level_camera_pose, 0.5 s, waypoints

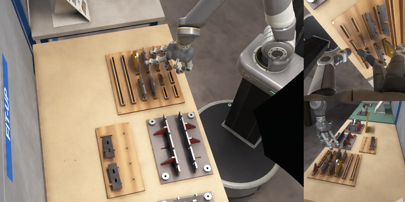R 139 1356 1013, -12 99 5, -94 -13 33, 16, tips 0 -21 175, 30 122 160, 0 18 178, -30 122 160. Base. Camera 1477, 2 85 53, 100 -3 0
R535839503488599505406487533016t500500500i500500500m500500500r500500500 B500500500

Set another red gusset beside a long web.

R526844544488599497403488479016i500504496r500503497
